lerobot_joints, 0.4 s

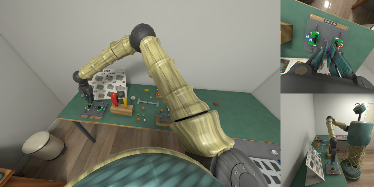R joints 114 5 50 86 -59 -54 94, 782 129 139, 3 7 -100, 52 85 7, 10. Torso joints 673. Base. Head -24 44. Camera 126 -34 725, 66 -30 -69, -41 -91 0
{"j1.pos": 113.8, "j2.pos": 5.5, "j3.pos": 49.9, "j4.pos": 86.1, "j5.pos": -58.7, "j6.pos": -53.6, "j7.pos": 94.1, "grip.pos": 9, "t1.pos": 672.5, "forward.pos": 0.0, "left.pos": 0.0, "turn_left.pos": 0.0, "pan.pos": -24.4, "tilt.pos": 43.9}

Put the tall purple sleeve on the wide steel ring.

{"j1.pos": 112.8, "j2.pos": 4.7, "j3.pos": 48.8, "j4.pos": 85.9, "j5.pos": -59.2, "j6.pos": -51.9, "j7.pos": 94.3, "grip.pos": 0, "t1.pos": 672.6, "forward.pos": -0.2, "left.pos": 0.0, "turn_left.pos": 0.0, "pan.pos": -24.4, "tilt.pos": 43.9}
